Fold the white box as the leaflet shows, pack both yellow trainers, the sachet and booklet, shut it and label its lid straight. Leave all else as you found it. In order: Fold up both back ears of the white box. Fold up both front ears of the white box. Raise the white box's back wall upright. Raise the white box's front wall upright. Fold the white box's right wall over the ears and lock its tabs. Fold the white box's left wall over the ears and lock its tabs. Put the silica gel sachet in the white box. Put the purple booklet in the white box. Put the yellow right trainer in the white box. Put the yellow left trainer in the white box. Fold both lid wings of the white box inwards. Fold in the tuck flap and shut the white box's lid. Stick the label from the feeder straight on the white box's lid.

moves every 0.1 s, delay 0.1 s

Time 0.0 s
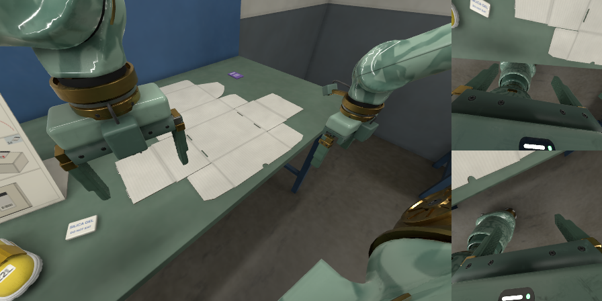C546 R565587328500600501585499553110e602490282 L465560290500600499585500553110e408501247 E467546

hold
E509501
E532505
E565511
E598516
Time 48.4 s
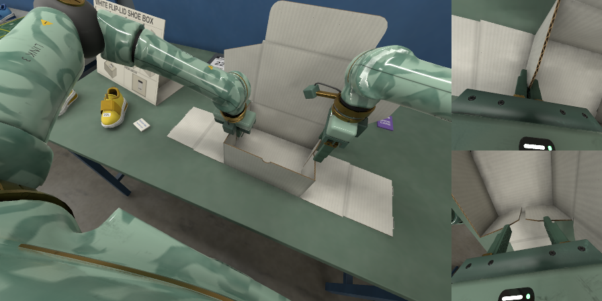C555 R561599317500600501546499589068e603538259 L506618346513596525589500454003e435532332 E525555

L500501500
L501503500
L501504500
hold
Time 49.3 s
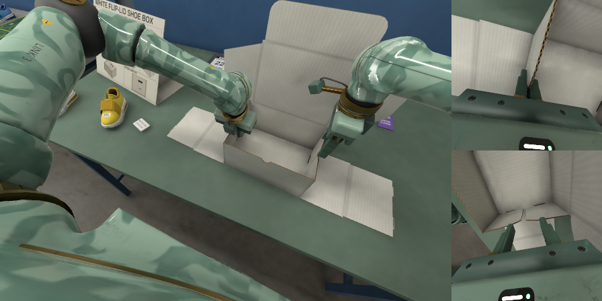C555 R562594316499600500549500587051e604535257 L506618345513596525589500454003e435532332 E525555

R525495485501516506500
R525496485501516506485
R525497485501517506500
R525499485501517506490e518498470
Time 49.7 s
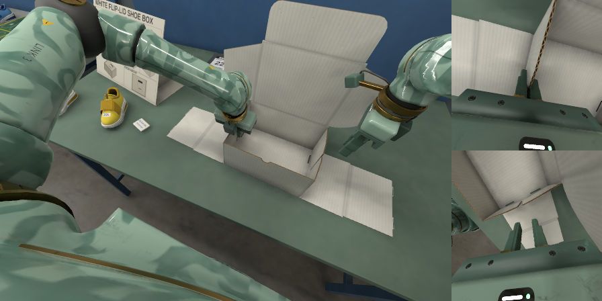C555 R570591311493600503565503576023e614533246 L506618345513596525589500454003e435532332 E525555

R524500485500516506500
R524501487500515507500
R524504488499515508500
R523505488498515509500
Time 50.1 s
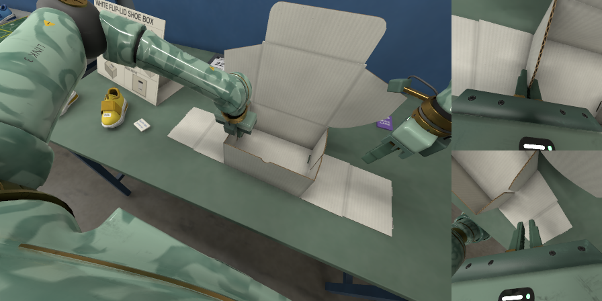C555 R583591304483598508583510555011e621534233 L507618345513596525589500454003e435532332 E525555

R522506489497514510500
R523507490497514510497
R523507490498514509500
R522507489498514509500
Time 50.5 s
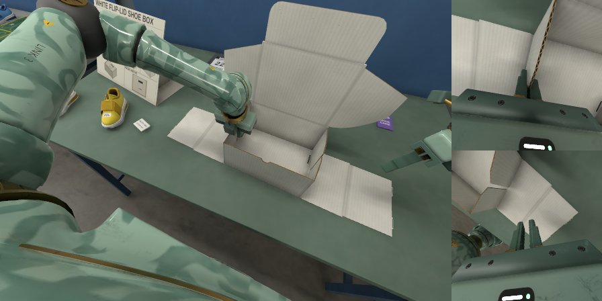C555 R593594298471595510591524535007e625537223 L507618345513596525589500454003e435532332 E525555

R523507489497515510500
R522507489497515510500
R522507490498514509500 L499503501499500499500
R522507489498514509494 L498503501498500497500
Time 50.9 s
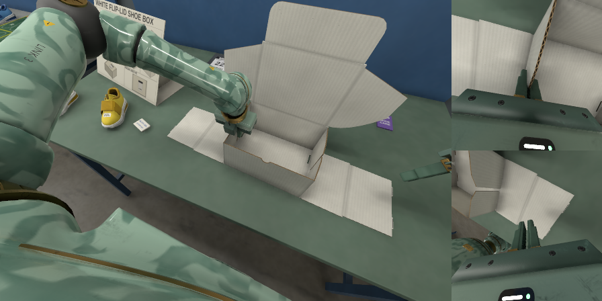C555 R602597294461591514592537516006e627540214 L507618345513596525589500454003e435532332 E525555

R522507489498514510500 L498503501497500495500
R522507490497515510500 L498503501497500494500
R521508490497515509500 L497503501496500494500
R519510490498514509500 L497503501496500493500
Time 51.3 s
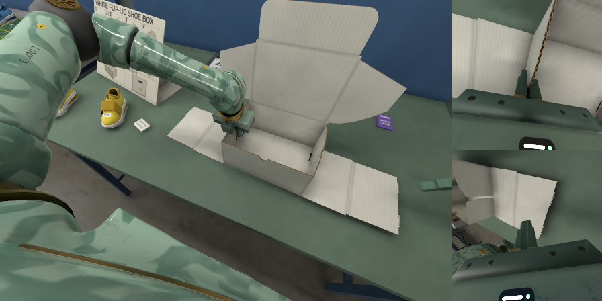C555 R613600289451584522585552492000e627543207 L506618346519596522588494453003e431534332 E525555

R515515492498512509500 L497503501496500494500
R510520495497510508500 L498503501497500495500
R504528498497508506500
R499534501498506505500
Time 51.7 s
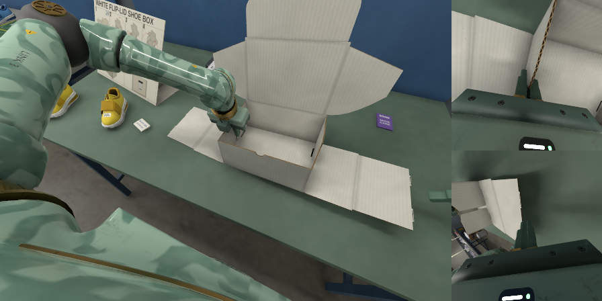C555 R620607285445578528575562475000e627546203 L505618346527595517587484454003e425536331 E525555

R497537501498505505500
R496535501498505505500
R497522501498504503500
hold
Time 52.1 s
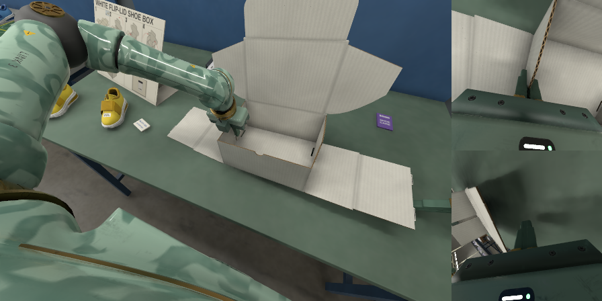C555 R619622285441575531567567467000e626553207 L505618346527595517587484454003e424536331 E525555

R500500500
hold
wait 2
R499499499
R499498499
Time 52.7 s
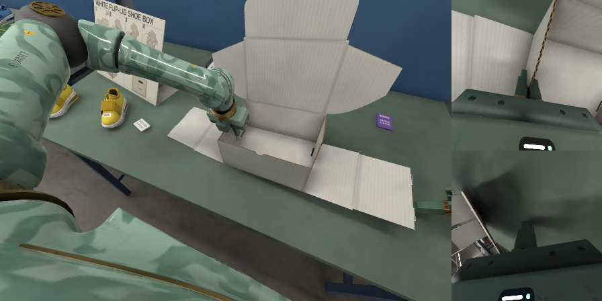C555 R619624285441574531566567465000e626554207 L505618346527595517587484454003e425536331 E525555

hold
hold
hold
R479500511
